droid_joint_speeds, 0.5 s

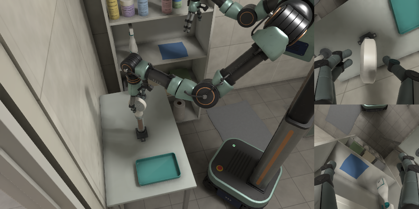R joints 43 -12 72 -10 -115 -86, 605 -142 332, 0 0 -100, 0 100 0, 126, tips 0 -75 146, 12 74 147, -12 74 147. L joints 26 33 74 30 -102 -80, 525 478 242, 0 0 -100, -33 95 0, 64, tips 0 43 145, 12 -39 146, -12 -38 146. Torso joints 918. Base. Camera -27 1001 1069, 43 -51 -74, -80 -60 -4

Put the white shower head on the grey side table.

[0.00, 0.00, 0.00, 0.00, 0.00, 0.00, 0.00, 0.000, 0.000, 0.000, 0.000, 0.000, 0.000, 0.000, 0.000, 0.000, 0.01, 0.00, 0.00, -0.01, 0.00, 0.00, 0.78, 0.000, -0.032, 0.000, 0.000, 0.033, 0.000, 0.000, 0.033, 0.000, 0.000, 0.000, 0.000, 0.000]
